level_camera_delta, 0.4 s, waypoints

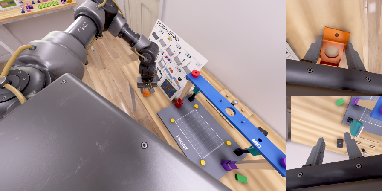R 492 322 -27, 0 100 0, -87 0 49, 42. L 22 640 414, 0 100 0, -100 0 -2, 49. Base. Camera 635, 0 86 51, 100 0 0

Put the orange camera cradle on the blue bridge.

R500500500 L500489500500500500490 B500500500
